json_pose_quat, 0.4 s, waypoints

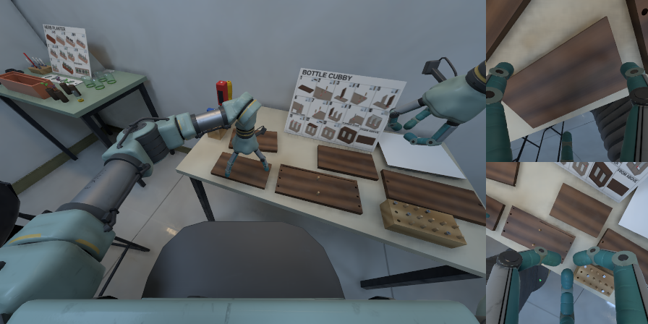R 442 -416 279, 30 6 -95, -33 -93 -16, 20, tips 0 -18 132, 16 9 133, -15 9 133. L 524 -9 56, 0 -1 -100, -33 -94 1, 142, tips 0 87 144, 75 -43 144, -75 -43 144. Base. Head 0 49. Camera 104 -2 546, 66 0 -76, 0 -100 0
{"right": {"position": [0.442, -0.416, 0.279], "rotation": [0.056, -0.971, 0.180, -0.144], "gripper": 0.020, "thumb": [0.000, -0.018, 0.132], "index": [0.016, 0.009, 0.133], "middle": [-0.015, 0.009, 0.133]}, "left": {"position": [0.524, -0.009, 0.056], "rotation": [0.003, 0.986, -0.168, 0.000], "gripper": 0.142, "thumb": [0.000, 0.087, 0.144], "index": [0.075, -0.043, 0.144], "middle": [-0.075, -0.043, 0.144]}, "base": [0.000, 0.000, 0.000], "head": [0.001, 0.851]}

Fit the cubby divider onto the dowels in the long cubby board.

{"right": {"middle": [-0.016, 0.009, 0.133]}, "left": {"position": [0.512, -0.045, 0.052], "rotation": [-0.002, 0.986, -0.165, -0.002], "index": [0.075, -0.044, 0.144], "middle": [-0.075, -0.044, 0.144]}}
